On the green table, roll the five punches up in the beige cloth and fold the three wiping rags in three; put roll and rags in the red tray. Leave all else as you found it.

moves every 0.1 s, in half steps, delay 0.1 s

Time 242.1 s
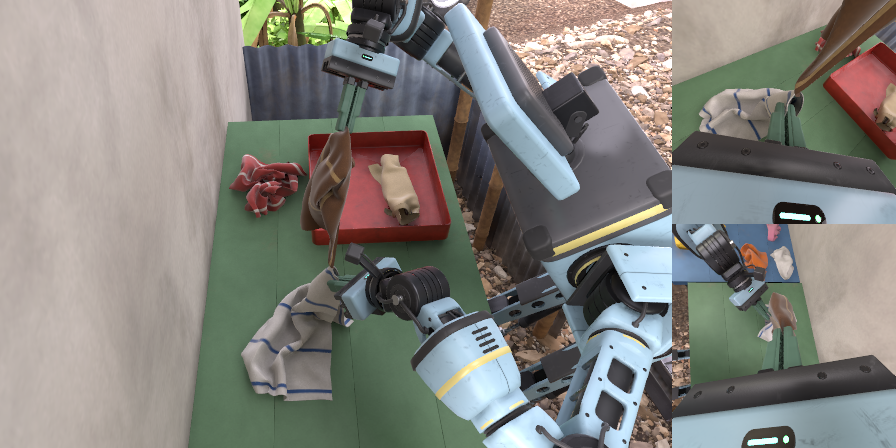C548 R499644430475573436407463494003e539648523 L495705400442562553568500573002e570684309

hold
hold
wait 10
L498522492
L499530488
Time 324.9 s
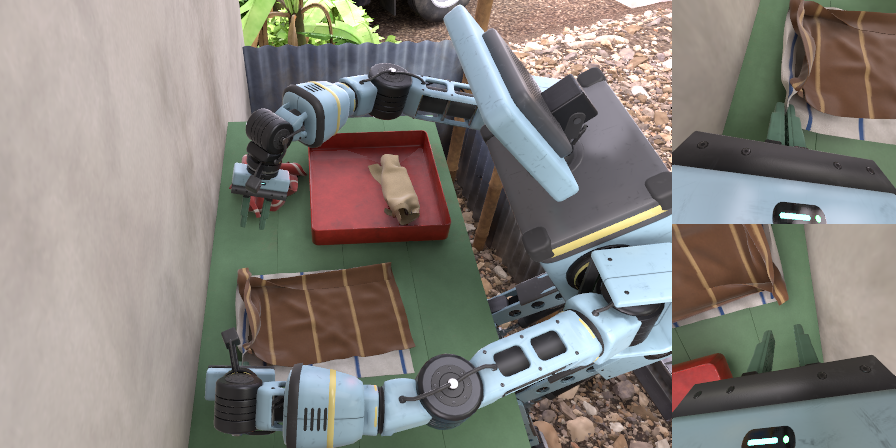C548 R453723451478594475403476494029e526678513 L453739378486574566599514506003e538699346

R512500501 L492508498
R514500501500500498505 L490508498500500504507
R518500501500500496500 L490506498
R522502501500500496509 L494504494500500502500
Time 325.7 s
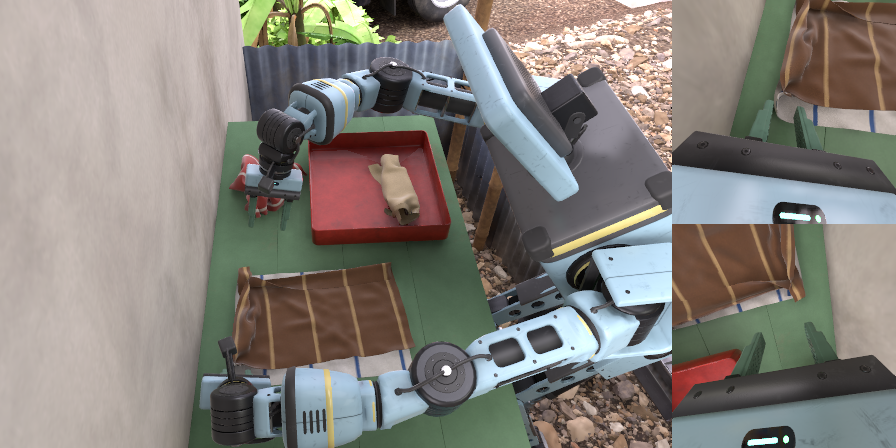C548 R463722451483596476402481494061e527677519 L451738371483574565598518505030e536695351

R543502490502500492500 L507468478494498498500e511484477
R533500490502500494500 L512472495494500498500e525492447
R530504491502500496505 L522478501494500498494e529498435
R530500491500500496500 L536474504492500498500
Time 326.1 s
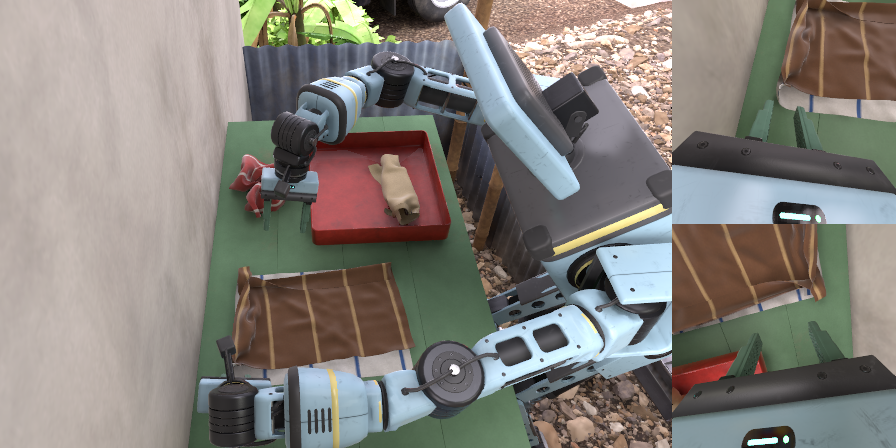C548 R472723448488597477401486494071e527676521 L454731368484577561599516505029e540693342

R532500492500500496504 L548470506492498496495
R535504488502500494500 L562470507490498494500
R535504486502500494503 L574470510488498491495
R537504488500500496500 L584474512488500491500
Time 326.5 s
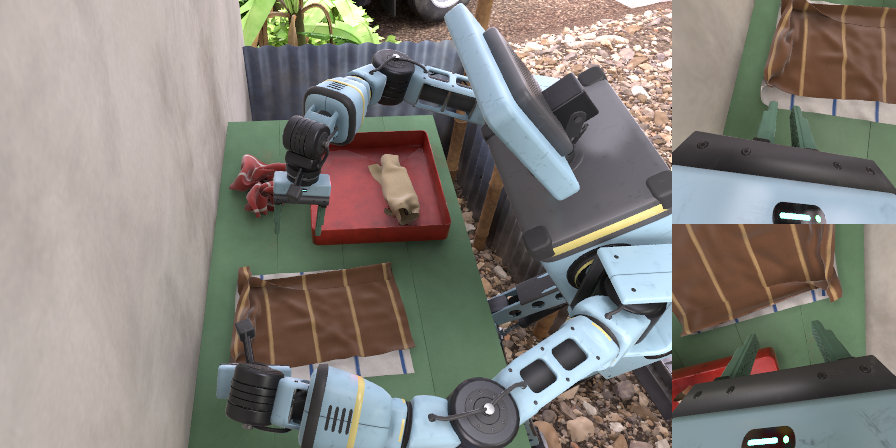C548 R479723446491597478401489495078e528675522 L465725369486582555599513506014e550691327

R537502490500500496500 L587478514488500491496e547482448
R535502490500500496500 L585484516490500492500e544482456
R535504488500500496505 L583490516490500492500
R535506490500500494500 L581500518490500494500
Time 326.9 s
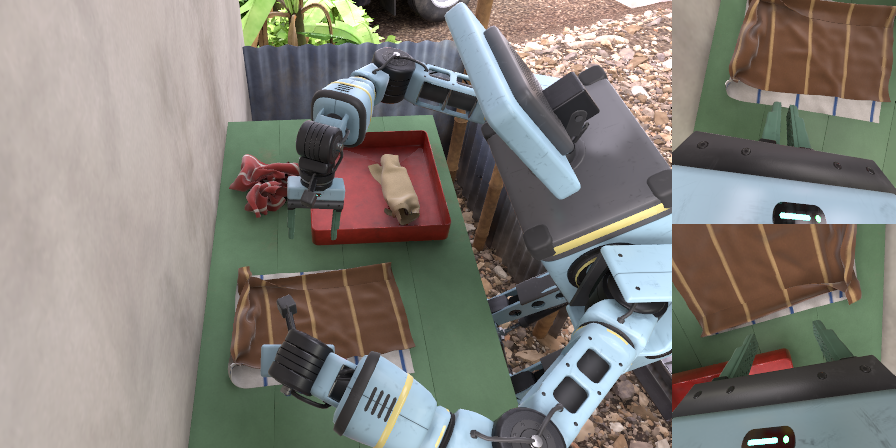C548 R487724444493597479400492495083e528674523 L484721372490587548599508506010e560687316

R534504492500500494503 L583502524490500494497
R534506494500500494500 L589506530490502494500
R534506494 L592510536490502494500e531490477
R534506494500500496500 L596514541492500494500
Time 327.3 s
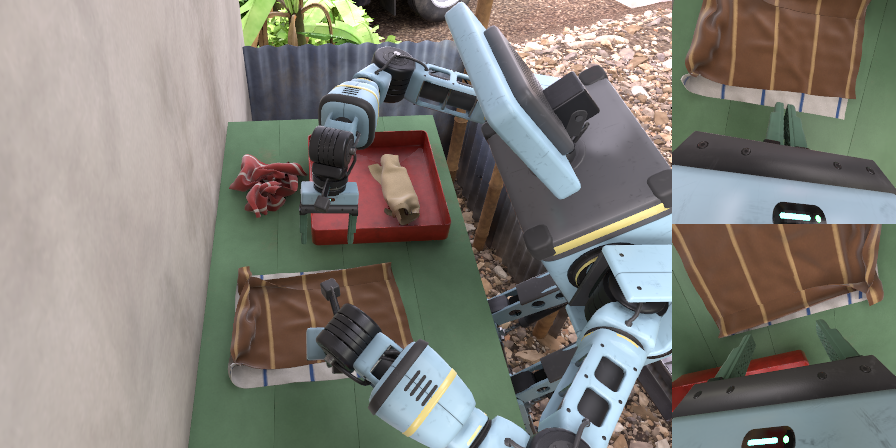C548 R495725442497598479400496495086e528675524 L502722378493591541600505506004e568687310

R534506494500500494504 L596516543492500494495
R532508492 L590518542492500494500
R530510491500500496500 L580522542492502494500
R528508493 L566524537492502496500
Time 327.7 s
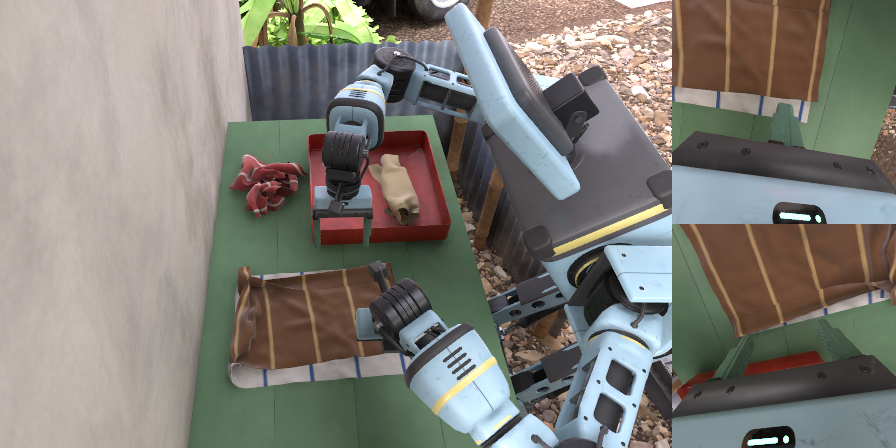C548 R502726440500598479400499495090e528675524 L522725388496594535600502506000e571687308

R526508493500500498500 L553524531492500498500e490492510
R524510491 L539532524492500498500
R521512489 L527540519492500498500
R517512489 L519544515494500498500
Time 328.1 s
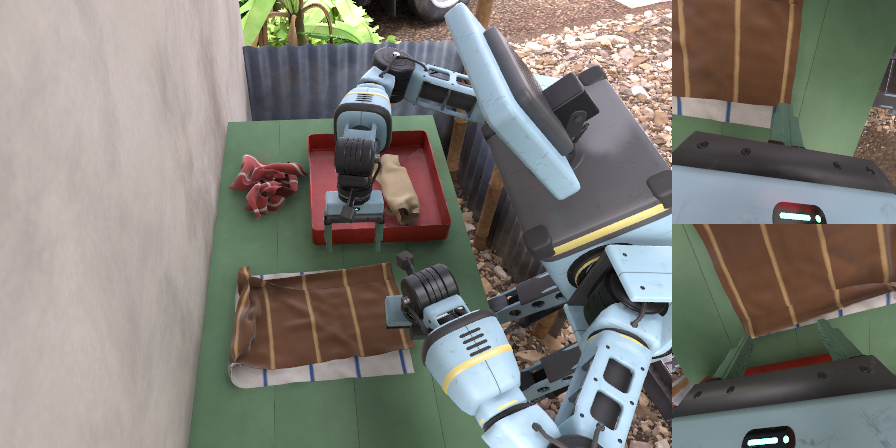C548 R508728439501598479400500495090e528676524 L533732394498596529600500506000e568687310

R514512491 L515542513494502500500
R510508494 L510526508
L504510502
hold
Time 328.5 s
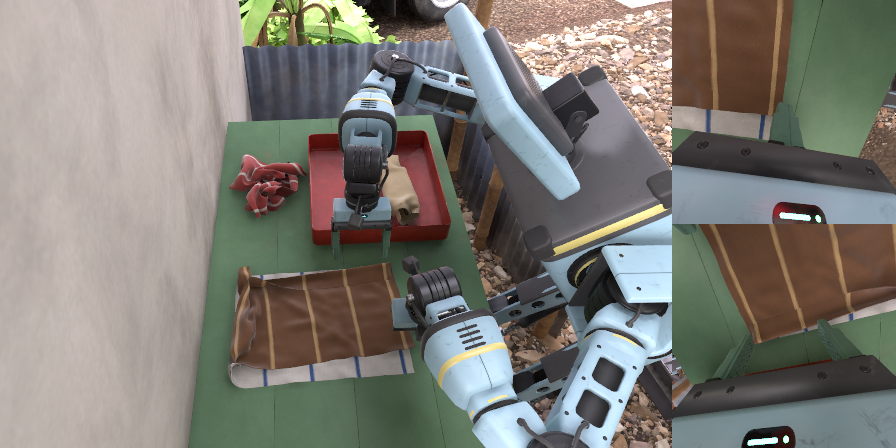C548 R511730437501598479400500495090e528676523 L536739396499597526600500505000e566689311

hold
L498508502
L498518506
L500524506
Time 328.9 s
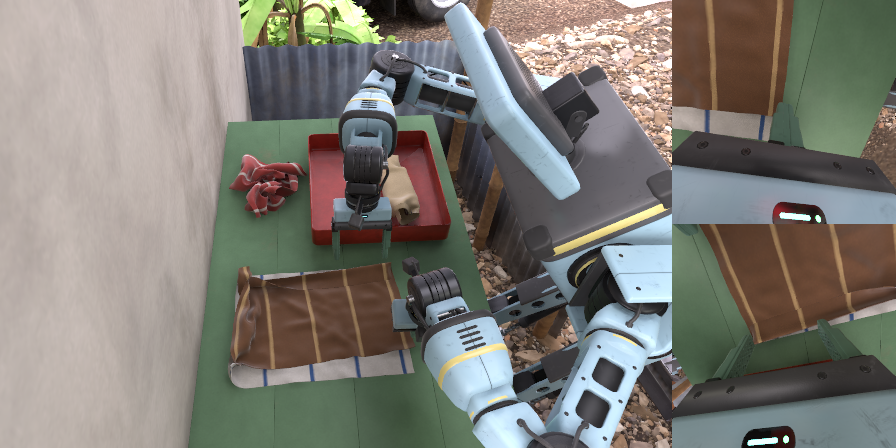C548 R511730437501598479400500495090e528676523 L536740396498597526600500505000e566690311

L500528506
L500526508
L498520506
L500512502
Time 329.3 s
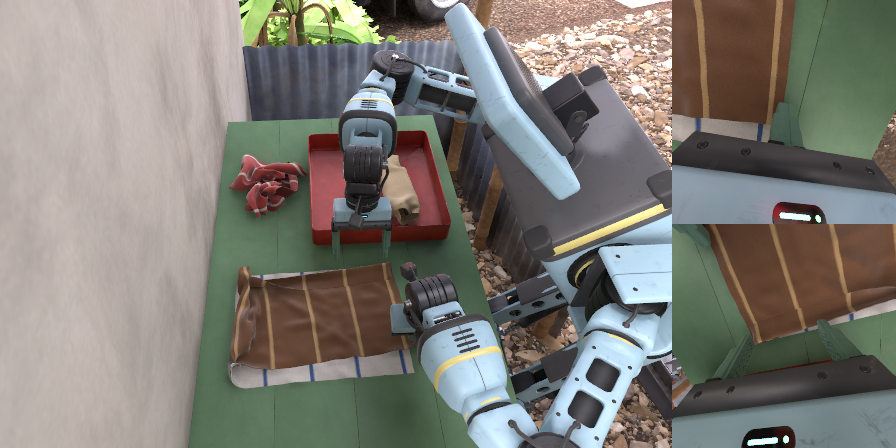C548 R511730437501598479400500495090e528676523 L535746398499597526600500505000e565693312

L500504500
hold
hold
L500502496
L500502492
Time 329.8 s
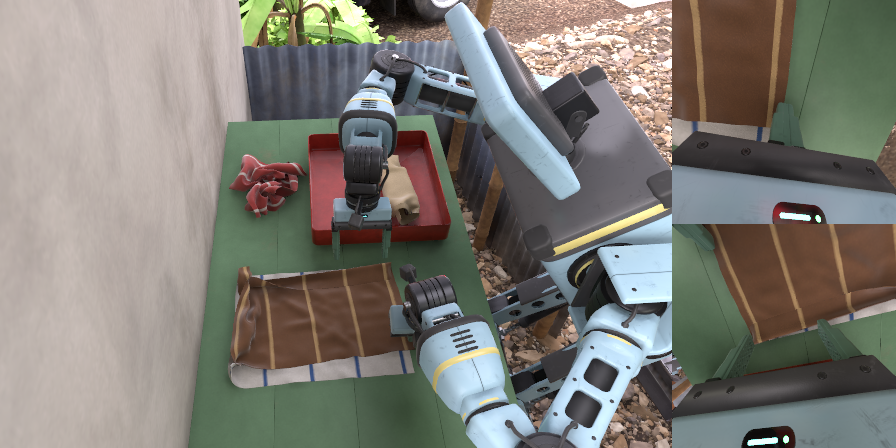C548 R511730437501598479400500495090e528676523 L535747398498597526600500505000e565693312

L501502488
L503502484
L503502482
L503502482
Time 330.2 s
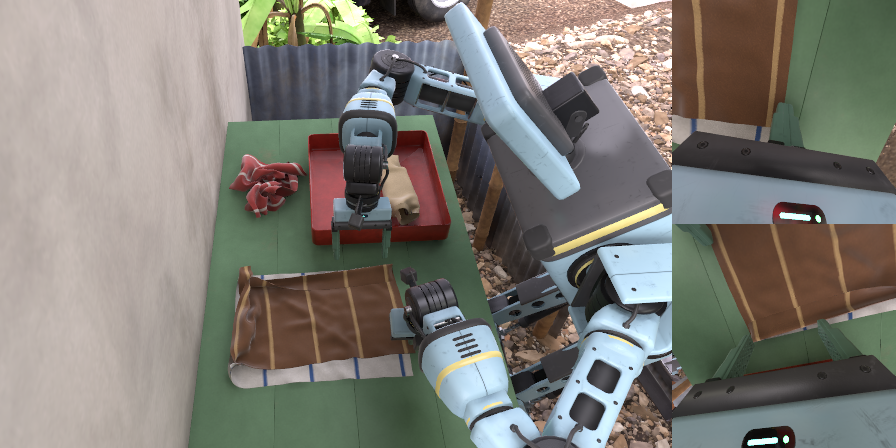C548 R511730437501598479400500495090e528676523 L536747395498597526600500505000e568693310

L503502482
L503502482
L503502484
L503502488e508492496
